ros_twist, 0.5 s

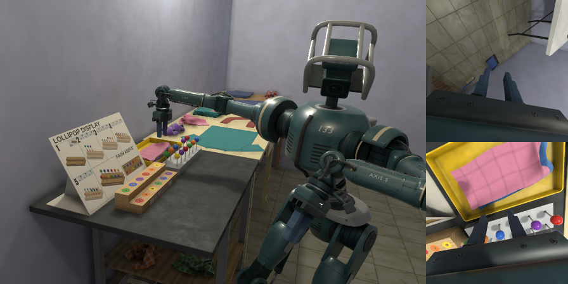R 264 -763 136, 0 0 -100, -85 -52 0, 40. L 410 217 182, 57 0 -82, 82 1 57, 28. Base. Camera 998 666 659, -56 -76 -33, -82 57 7

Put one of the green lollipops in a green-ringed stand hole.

right_twist: {linear: {x: 0.053, y: 0.031, z: 0.023}, angular: {x: -0.04, y: -0.01, z: 0.26}}
right_gripper: {position: 0.040}
left_twist: {linear: {x: 0.000, y: 0.000, z: 0.000}, angular: {x: 0.00, y: 0.00, z: 0.00}}
left_gripper: {position: 0.028}
cmd_vel: {linear: {x: 0.000, y: 0.000}, angular: {z: 0.000}}
